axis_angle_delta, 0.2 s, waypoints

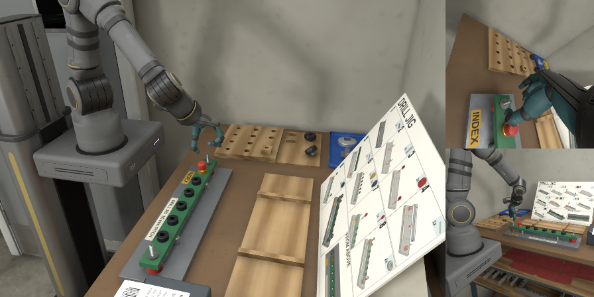R 398 -23 95, 0 0 -100, 67 74 0, 36, tips 14 9 101, 14 74 103, 4 41 83. Base. Camera 666 -793 534, -25 84 -48, 96 26 -4

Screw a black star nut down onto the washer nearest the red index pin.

position: 0.0 0.0 0.0; gripper: 8.1; thumb: -0.1 -1.9 0.3; index: 0.4 1.4 0.2; middle: 0.1 4.4 2.2
base: 0.0 0.0 0.0
